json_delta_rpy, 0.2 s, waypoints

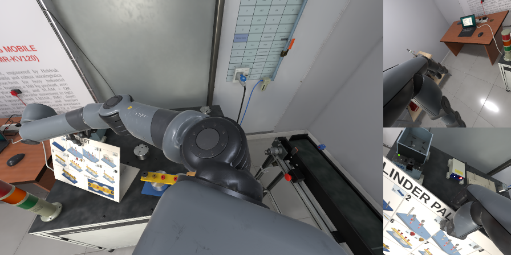R 726 -295 239, -3 24 -97, 9 -97 -24, 0, tips 16 37 123, 24 51 123, 6 51 123, -14 43 58. L 428 391 651, 0 0 -100, -100 0 0, 96, tips 17 13 122, 29 -106 123, 6 -107 125, -18 -107 121. Base. Head -69 45. Camera 78 -77 780, 25 -65 -71, -93 -36 0

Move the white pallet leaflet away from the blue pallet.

{"right": {"position": {"x": -0.2, "y": 14.9, "z": 5.8}, "rotation": {"roll": -0.1, "pitch": 0.0, "yaw": 0.4}, "thumb": {"thumb_x": 4.2, "thumb_y": 24.3, "thumb_z": -11.2}, "index": {"index_x": -1.0, "index_y": -10.0, "index_z": -5.1}, "middle": {"middle_x": 0.0, "middle_y": -9.8, "middle_z": -5.1}, "ring": {"ring_x": 0.2, "ring_y": -0.3, "ring_z": 0.7}}, "left": {"position": {"x": 1.3, "y": 0.9, "z": -0.5}, "rotation": {"roll": -0.1, "pitch": 0.1, "yaw": 0.0}}, "head": {"pan": 0.1, "tilt": 0.1}}
